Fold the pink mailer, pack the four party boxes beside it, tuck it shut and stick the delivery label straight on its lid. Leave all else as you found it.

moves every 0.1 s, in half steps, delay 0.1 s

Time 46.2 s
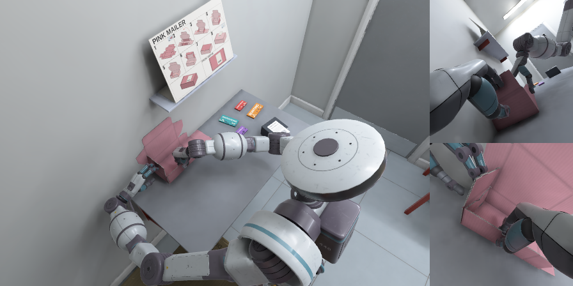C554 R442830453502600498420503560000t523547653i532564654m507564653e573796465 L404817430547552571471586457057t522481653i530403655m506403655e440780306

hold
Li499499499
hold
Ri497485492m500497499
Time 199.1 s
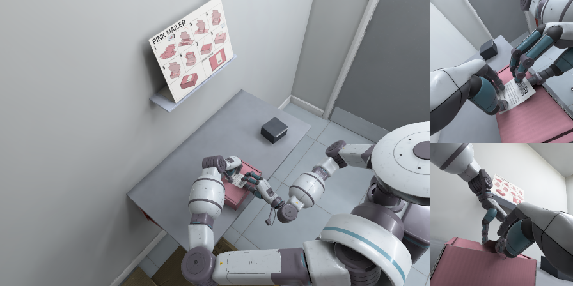C554 R528814417429540557485411544020t520535653i530575654m506576655e653808455 L511817430499600500438499422029t522467653i530416655m506418655e483750301

R505496496t503496500i500503500m500503500
R511496491i500503500m500503500 Li500502500m500500501
R518496485t501498500i500503500m500503500 Li500501500
R524496480t500499499i500503500m500503500
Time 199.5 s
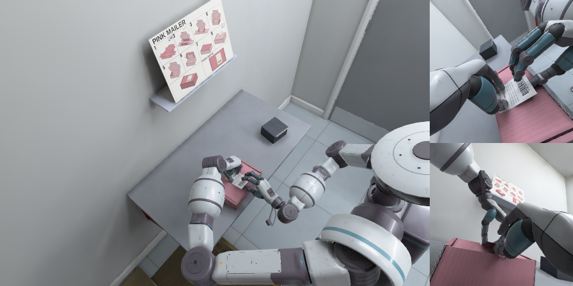C554 R529814417429540557485411544028t522531654i530579654m506579655e653808454 L511817430499600499438499422028t521466653i530417655m506417654e483750301

R528494478i500503500e510506497
R536494474t499501499m500502500e511506498 Lt495502500
R537492472t499502499e513506495
R523496484t498503500 Lt495504500m499498500
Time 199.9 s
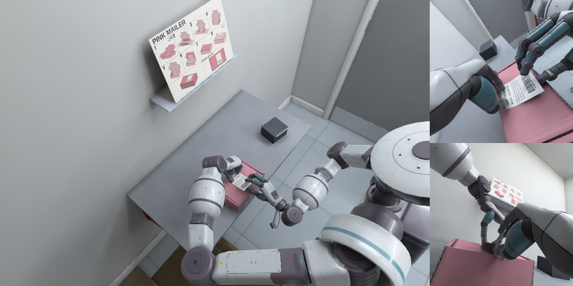C554 R535813412429540557485411544034t523529653i530583654m506583655e656809453 L511817430500600499438499422025t523463653i530418655m506419654e483750301

Rt499504500 Lt495504500
Lt495505500
Lm500498501
Lt495505501
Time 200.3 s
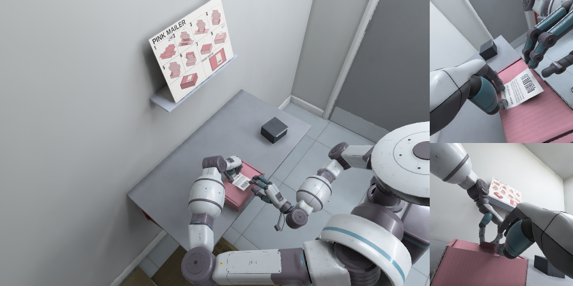C554 R538812410429540557485411544031t522532653i530583654m506583655e657810453 L511817430500600500438500422026t522464653i530418654m505418654e483750301

hold
R497502500 Lt496506501
Lm501499501
hold
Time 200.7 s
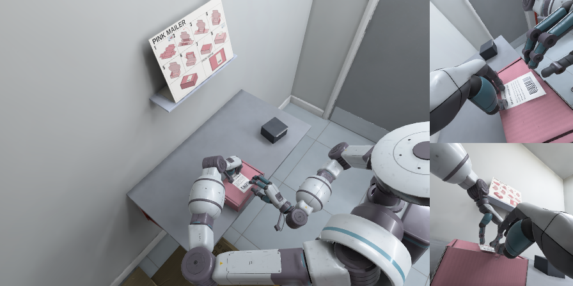C554 R538812410429540557485411544030t522533653i530583654m506583655e657810453 L511817430500600500438500422026t521464653i530418655m505418654e483750301

Lt496507501
hold
Lt496507501
L497514498500500500500
L497514498502496501500
L497514498502492501500m500498500
L497514498503490502500t497507501
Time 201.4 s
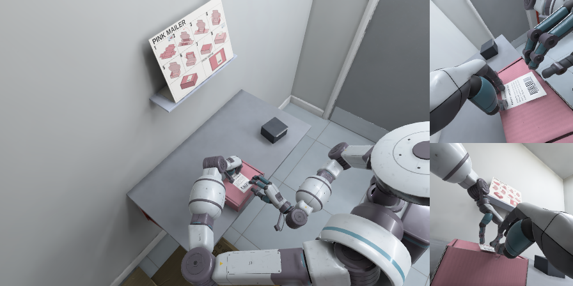C554 R538812410429540557485411544030t522533653i530583654m506583655e657810453 L511817430499600500440500420027t520465653i530418654m506418655e483750301

L497514498502490504500
L498514496502490504500t498507502m499500500
L497514498502488504500t499507502i500498501m500501500
L496514495502488504500t500507502
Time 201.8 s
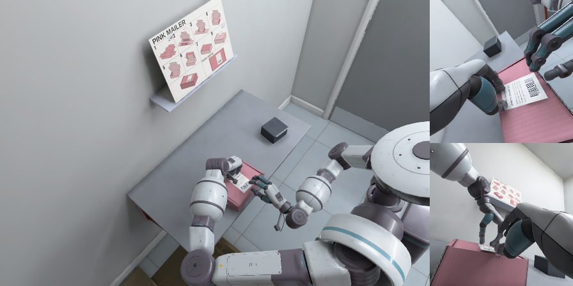C554 R538812410429540557485411544030t522533653i530583654m506583655e657810453 L511817431496600502446499416028t519466653i530419654m506416655e483750299

L496514495503492502500t501507501i499498501m500501500
hold
L497516498t502505500i499498500
Lt503504500
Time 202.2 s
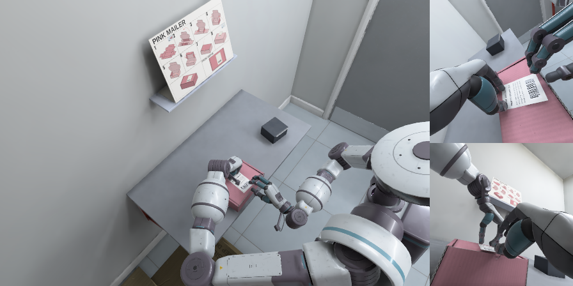C554 R538812410429540557485411544030t522533653i530583654m506583655e657810453 L511817430494600503450500414031t519469654i529418655m506417655e483750297

hold
Lt504503501
Lt504502501
R505494511t500502500i500497500m500497500 L497504493i500498501
R522484528500500497500i500499500m500499500 L497482490t505501501e495484489
R529478542500492490500t500509498i500494499m500496499 L506470477505502493500i501499500e497482469
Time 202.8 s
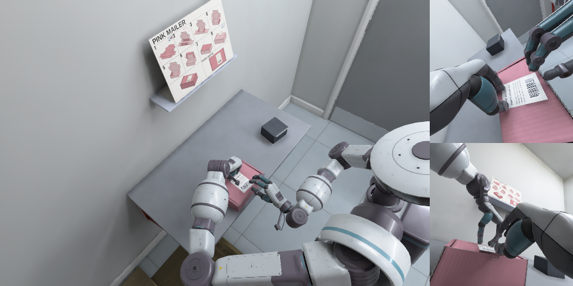C554 R539811411429541557485411544028t522534653i530582654m506582655e658810453 L511816430494600503450500414033t522470654i529416655m506417655e483750296

R522480549498478479500t500501500i500498500m500497500 L520470458512508486500t499497500i501501500
R513488548496468471500t500502500i500496500m500495500 L532484440517514483500t498497499i500502499
R502494543495464465500t500500501e552402593 L533492435519516479500t498497499
R494498540495462462500i500496500m500496500e545390590 L534498438517512480500
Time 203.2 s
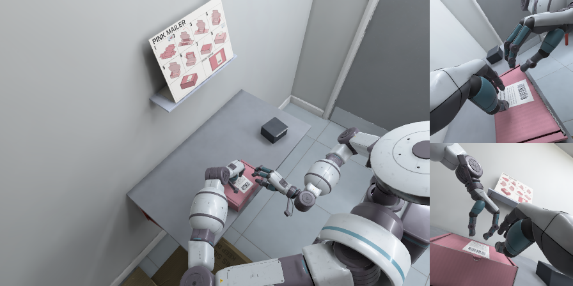C554 R543808421429554544462417541020t522537653i530578654m506578654e669797468 L516811421504599513444513418030t522467654i530418655m506417655e484748285

R490502542494460459500t500503500i500497500e542384583 L532506444511508484500
R492504543494460459500t500503500i500496500m500496500e539382574 L530512457505506489500
R493506541493460458500t500503500e532382566 L525522471
R492510536492464465500t500503500i500496500m500496500e522400549 L516522484
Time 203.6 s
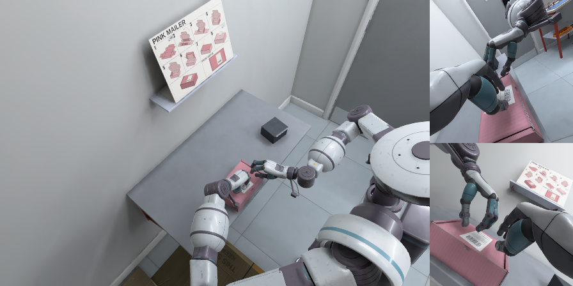C554 R541810429439575523430434528013t522540653i530574654m506574654e677774485 L523812410514597519441524423028t522466653i530418654m506417655e488751271

R492522526494474477500t500503500i500497500e512436528 L507524493
R492532519496486488500t499503500i500496500m500495500 L501520498
R492536511497494493500t499503500i500496500m500495500
R495530504t500503500i500496500m500495500 L500502500
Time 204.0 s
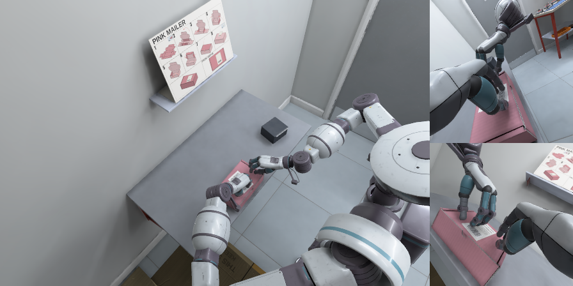C554 R540815434448584512418446518005t521544653i530570654m506569655e681760492 L524816409515597519441524423028t522466653i530418654m506417655e489753270

R499514502t500504500i500495500m500496500
Rm500498500
R499504502t500503501
Rt500503501
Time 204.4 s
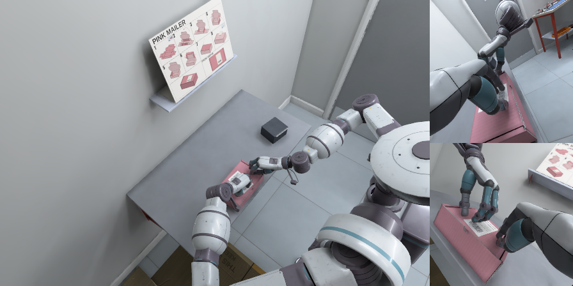C554 R540818434449585511417447518000t522548653i530565655m506564655e680761491 L524816409515597519441524423028t522466653i530418654m506417655e489753270

Rt500501499i500497499m500499499
Rt501508497i500493497m500497498
Rt502516494i500487495m501495497
Rt502522492i499485494m501494497
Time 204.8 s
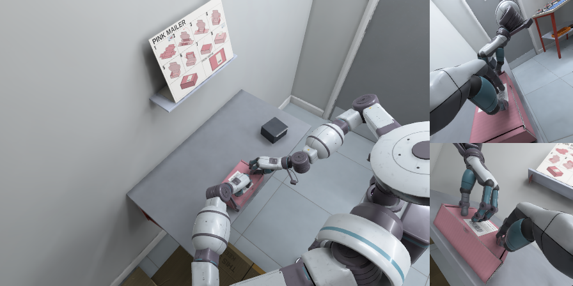C554 R540818435449585511417448518000t522551653i530564654m506563653e680761491 L524816409515597519441524423028t522466653i530418654m506417655e489753270

Rt502514495i499490496m500497499 L498502499
Rt501505498i499495498m500500501
Rt500499499i500498499m500502501 L500502500
Ri500499500
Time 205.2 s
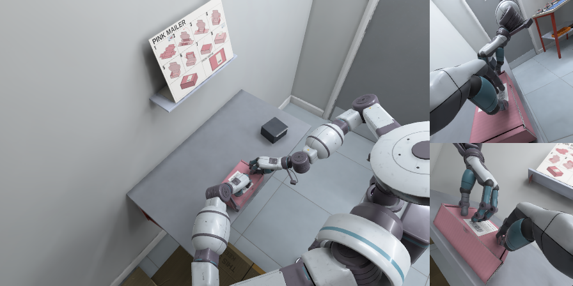C554 R540818435449585511417447518000t521552652i530565655m506562653e680761491 L524816408515597519441524423028t522466653i530418654m506417655e489753270

Rt500500499
Rt500501500
R500508500 L500502500
R500514500i500498499 L502504501t499500500
R500514500t501505499i500495498m500498500 L504506505
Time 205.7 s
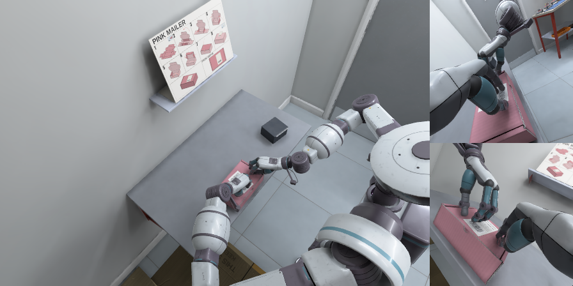C554 R540818434448585511417447518000t521551652i530565655m506563654e680761491 L524816409515597519441524423028t522466653i530418654m506417655e489753270

Rt502514495i500488495m500495498 L506506509
Rt504523489i499481491m501491495 L506506512
L506506512
Ri497484492m500492496 L506506512
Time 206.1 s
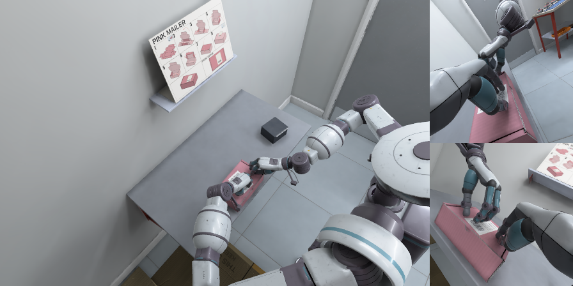C554 R540819434448585511417447518000t520555651i532564654m506563654e681761491 L525816410515597518441523423029t521467653i530418654m506417655e488753271

Rt502513494i496490496m499494498 L508506513
Rt501506497i497495498m499497499 L508506513t500499500
Rt500498500i498499500m501500500 L508506513
Rt500493502i499502501m500502501
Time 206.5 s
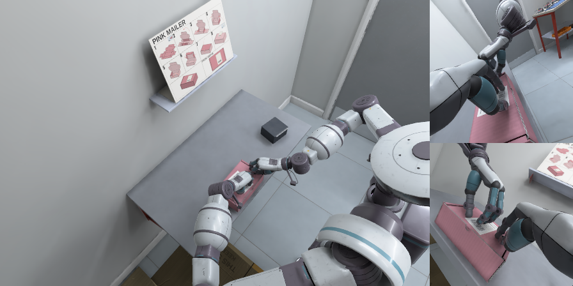C554 R540820434448585511417447518000t520556650i533563654m505562654e680762491 L526816412515597518441523422028t521466653i530418654m506417655e488754273

L502506504
Rt500498500i500498499m500499500
Rt501508496i499490496m500495498
Rt502518491i499484492m501492495
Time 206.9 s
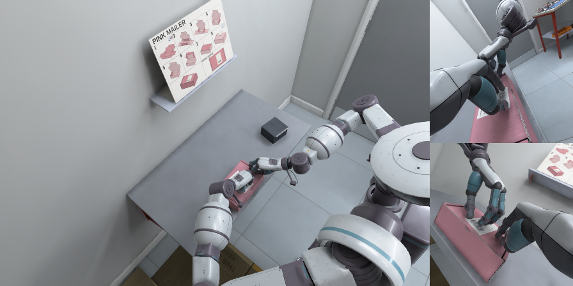C554 R539820434448585511417447518000t520555650i532566655m505564655e680762491 L527816413515597518441523422028t521466653i530418654m506417655e488754274

Rt502518491
R500498503t502514493i498489495m501495497 L502504501502502501500
R500478503t501505497i497498499m500498499 L504488505498504503500
R502456504500502500500t499492502i497507502m499505501e501472513 L507476507490506508500
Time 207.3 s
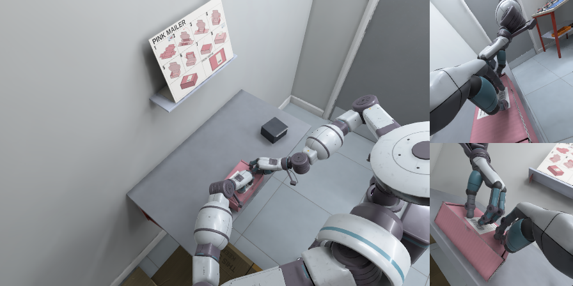C554 R540819434449585511417448518000t520559647i536558652m505562653e681762491 L527816413514597518440523423028t521466653i530418654m506417655e488754274

R509452511t498480504i499517504m499510501 L514482512477514518500
R517462517500504497500t499484504i500514504m499509502 L517506514470518525500e475470588
R524474524497504493500t500485503i499512502m501509501 L512528511477512518500e486486566
R525476527497504493500t501494502i499505500 L504534505e499504526
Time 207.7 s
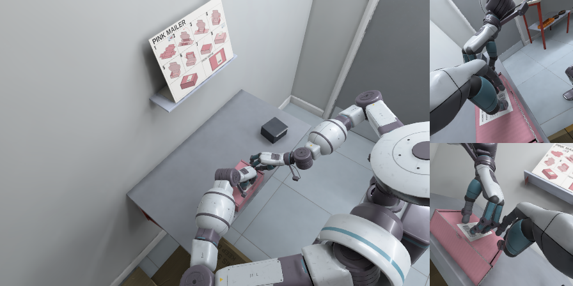C554 R542811437449585512417448520007t518544650i534573656m504571654e683756493 L529814414503600504432505427028t521466653i530418654m506417655e484750286

R523478526499506494500t501493501i499506499m501507500 L500524497e502510504
R524478522499506494500t501497501i498503499m500503500 L498506496
R526480526499506494500t501496501i498504500m500505500 L491490506t500501500
R525478530498504496500i498502500 L480472518
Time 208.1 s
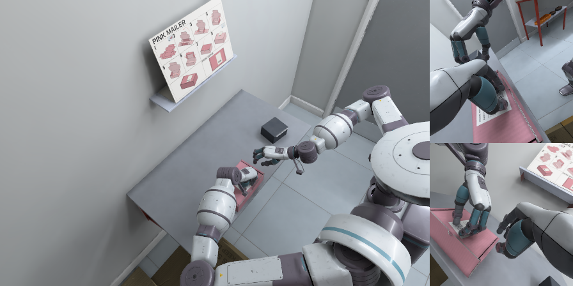C554 R548806443454588513416452525023t519536652i532580655m505578655e689749494 L529818415500600500431500428027t521465653i530418654m506417654e484750290

R525480530498504496500t501495501i499505500m501506500 L471476531
R525482530499506494500t501499501i499502500m501502500 L467496533
R525480527499506494500t501496500i500504500m500504500 L479520519
R525478527499506494500t501499500i500501500m500501500 L491530506
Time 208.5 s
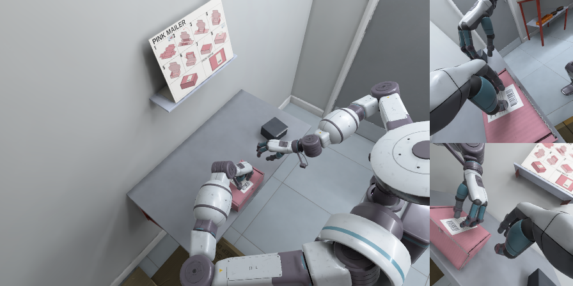C554 R554801449457589514415455528031t521532653i530584655m506583655e696743494 L523815421500600499431500428028t521466653i530418654m506417655e483749294

R526480526499504494500t501496500i500503499m500504500 L500524500
R526480526499504494500t501500500i499500499m500501500e528464498 L500506500
R525480527497506493500t500497500i500503500m500504500 L491490509
R524478529497506493500t500499500i500501500m500501500 L479474519e492484514
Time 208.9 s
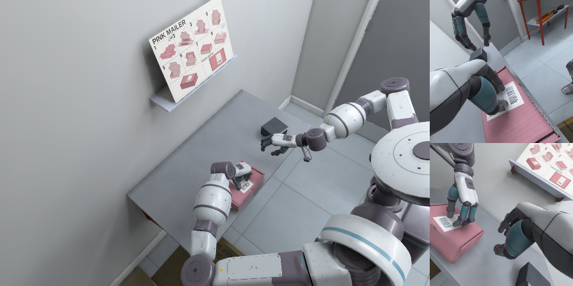C554 R560796455461591514415459532036t522530653i530586654m506586655e703736494 L523817421500600499431500428028t521466653i530418654m506418654e484751295

R524480529499506494500t500495500i500505500m500504500 L469480527e492486521
R523480526498504496500t500493500i500507500m500507500 L469498530e499498526
R515488518500502497500t500492500i500508500m500508500 L481518521e503508519
R505496506t500494500 L493528507
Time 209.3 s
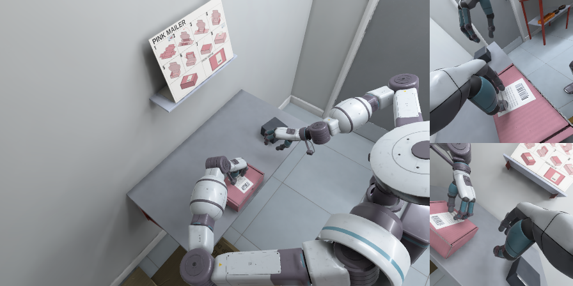C554 R565792461465593514415462536048t521524653i530592655m506592655e709731493 L517815427500600500431500428028t521466653i530418654m506418655e483749299

L498526499
Ri500501500
hold
hold
hold
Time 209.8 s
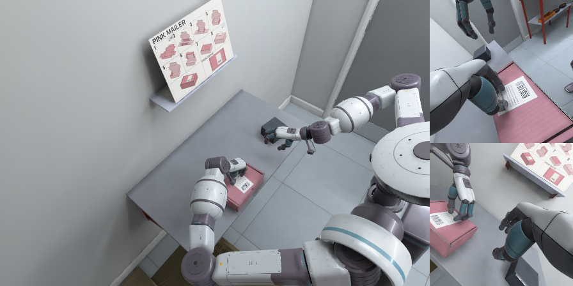C554 R566792461465593514414463536056t521520653i530596655m506596655e710730492 L516817427500600500431500428028t522466653i530418654m506418654e483750301

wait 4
R499498502
hold
hold
Lt499500501
hold
L498490496t499501501
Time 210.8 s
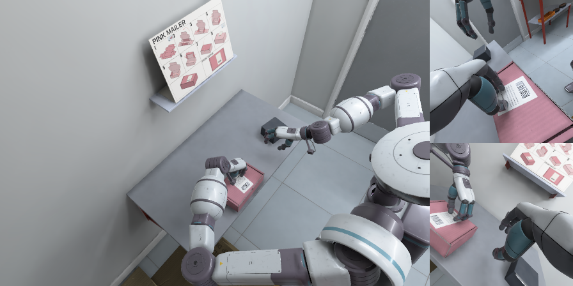C554 R566792461465593514414462536056t521520653i530596655m506596655e710730492 L517817427500600500431499428028t522466653i530418654m506418654e483750301

L496454492501496498500
L488428472506486499500t500503499i500497500m500497500
L478432438510470497500e499462397
L473454410512460496500m500498500e509466362
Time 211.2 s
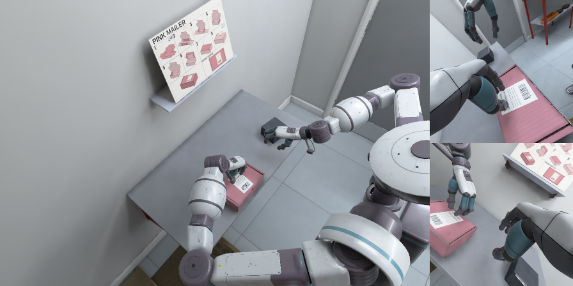C554 R565792462465593514414462536056t521520653i530596655m506596655e710730492 L515808425500600501434501425030t521467654i530417654m506417655e482747296

L467466401513454495500t501504500i500496500m500497500e522468350
L467474401513454495500e534470350
L466476405513454495500t500505500i500495500m500495500e542466356
L469480405513454495500t500503500i500498500m500498500e550462362
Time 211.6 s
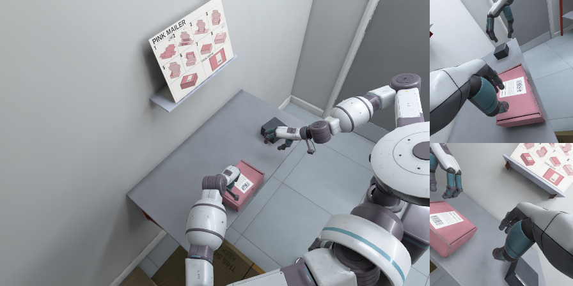C554 R565791461465593515414462535056t521520653i530596655m506596655e710729492 L508799405501599511462511408038t521471653i530413654m506413655e486739265

L469478405513454495500t500505500i500495500m500495500
L469476405513454495500t500503500i500498500m500498500
L467478404513454495500t500505500i500495500m500495500
L476482427510464497500t500505500i500496500m500496500
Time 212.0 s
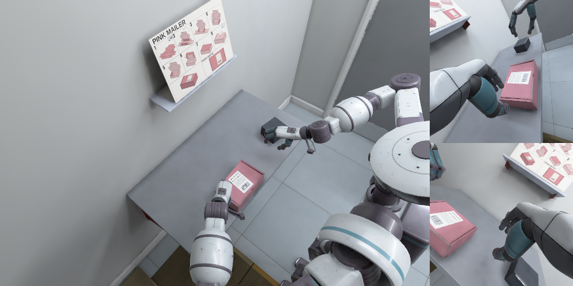C554 R565792461465593514414462536056t521520653i530596655m506596655e710730492 L501794385499598521496521402047t521476653i530408654m506408655e498730236

L490492466m500496500
hold
L498504503500500500500
hold
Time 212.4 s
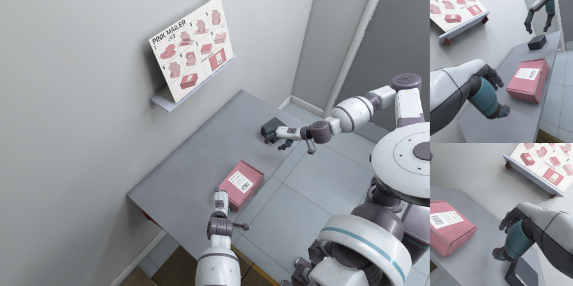C554 R566792461465593515414462536056t521520653i530596655m506596655e710730492 L498792376497597526512526404056t521480653i530404654m506404655e505724225

hold
hold
hold
hold
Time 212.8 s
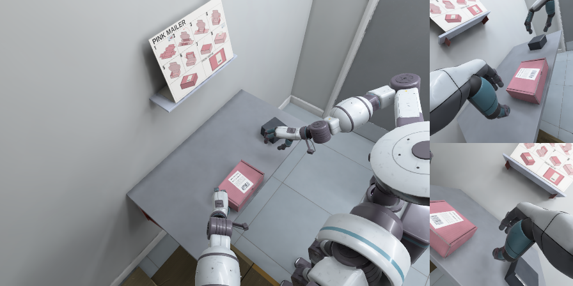C554 R565792461465593515414462536056t521520653i530596655m506596655e710730492 L497792376497597526512526404056t521480653i530404654m506404655e505724225

hold
hold
R500500500
hold
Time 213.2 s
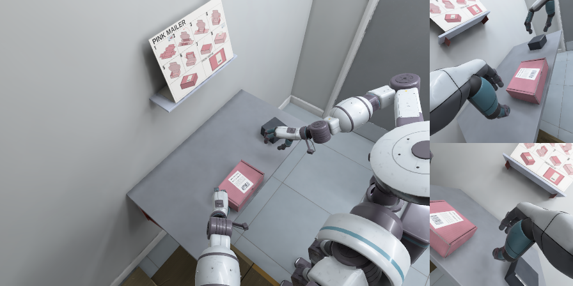C554 R565792461465593514414463536056t521520653i530596655m506596655e710730492 L497792376497597526512526404056t521480653i530404654m506404655e505724225

hold
hold
hold
hold
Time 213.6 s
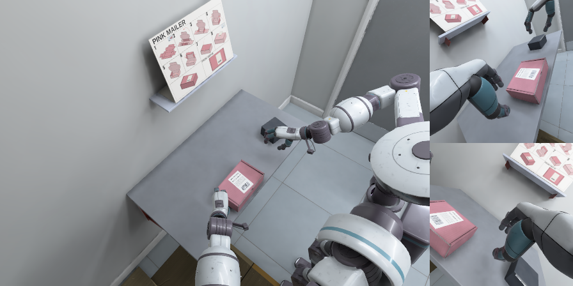C554 R565792461465593514414463536056t521520653i530596655m506596655e710730492 L497792376497597526512526404056t521480653i530404654m506404655e505724225

hold
hold
hold
hold
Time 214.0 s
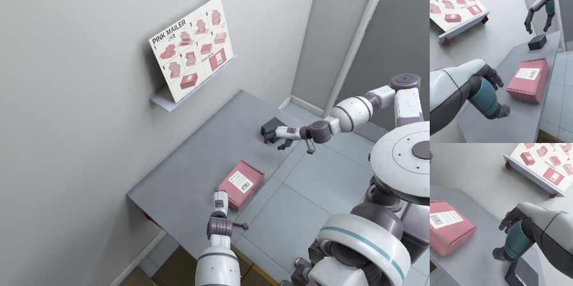C554 R565792461465593514414463536056t521520653i530596655m506596655e710730492 L497792376497597526512526404056t521480653i530404654m506404655e505724225

done
